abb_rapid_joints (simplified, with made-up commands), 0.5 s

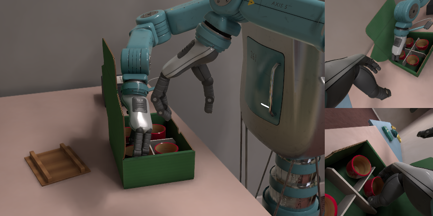R joints 82 12 -88 85 74 -49 -20, 502 83 49, 21 -1 -98, 2 100 -1, 55, tips 14 9 124, 21 79 126, 4 78 126. L joints 113 68 -89 132 81 -77 49, 425 232 219, -14 4 -99, -94 30 14, 63, tips 15 -8 124, 21 -86 125, 4 -86 125. Torso joints 258. Base. Camera 653 911 525, -23 -89 -39, -97 25 0
T_ROB_R: MoveAbsJ [82.5,12.3,-88.3,85.2,73.7,-48.5,-20.0], v10, fine, tool0;
T_ROB_R: g_MoveTo 54.7;
T_ROB_R: Set_thumb [14.3,8.9,124.3];
T_ROB_R: Set_index [21.2,79.3,125.5];
T_ROB_R: Set_middle [3.9,78.0,126.0];
T_ROB_L: MoveAbsJ [112.9,67.8,-88.7,132.3,81.5,-77.2,49.1], v10, fine, tool0;
T_ROB_L: g_MoveTo 63.0;
T_ROB_L: Set_thumb [15.0,-7.7,124.5];
T_ROB_L: Set_index [20.9,-85.6,125.4];
T_ROB_L: Set_middle [4.0,-85.7,125.4];
Set_torso [258.1];
Set_base [0.0,0.0,0.0];

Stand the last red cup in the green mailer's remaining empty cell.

T_ROB_R: g_MoveTo 64.5;
T_ROB_R: Set_thumb [15.3,7.6,124.3];
T_ROB_R: Set_index [21.2,85.8,125.6];
T_ROB_R: Set_middle [3.8,88.9,124.9];
T_ROB_L: g_MoveTo 63.5;
T_ROB_L: Set_thumb [14.8,-7.4,124.5];
T_ROB_L: Set_index [20.9,-85.4,125.4];
T_ROB_L: Set_middle [4.0,-85.9,125.5];
